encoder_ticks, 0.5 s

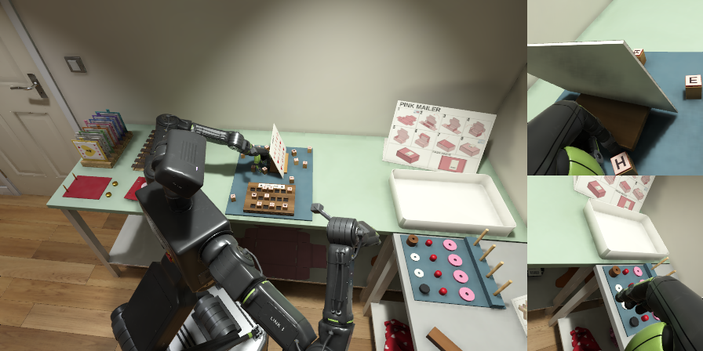R joints 31 83 10 125 87 -97 34, 360 -374 291, 0 0 -100, 100 0 0, 96, tips 15 -12 123, 21 106 124, 4 106 125, -13 107 122, -28 104 102. L joints 85 63 -103 106 58 -41 64, 522 252 41, 0 -26 -97, -100 -2 0, 15, tips 15 -26 124, 15 -68 126, 6 -43 74, -10 -40 66, -22 -39 60. Torso joints 348. Base. Camera -138 -607 1107, 42 55 -72, 78 -62 -2
2406,2994,2158,3470,3035,941,2434,96,15,-12,123,21,106,124,4,106,125,-13,107,122,-28,104,102,3016,2770,881,3251,2707,1586,2775,15,15,-26,124,15,-68,126,6,-43,74,-10,-40,66,-22,-39,60,348,0,0,2048

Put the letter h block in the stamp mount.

2406,2994,2158,3470,3036,941,2434,96,15,-12,123,21,106,124,4,106,125,-13,107,122,-28,104,102,3016,2770,881,3251,2707,1586,2775,0,15,-31,124,16,-61,125,6,-44,75,-10,-41,65,-21,-39,60,348,0,0,2048
